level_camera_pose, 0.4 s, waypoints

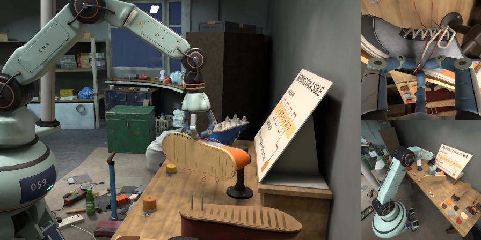R 57 304 1011, 6 100 -6, 70 -9 -71, 20, tips 0 -19 133, 15 9 133, -15 9 132. Base. Camera 505, 0 23 97, 100 0 0
R514576503506600494570491429020t500500500i500500500m500500500 B500500500

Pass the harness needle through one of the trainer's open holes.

R514575503507600494570491429022m499501500
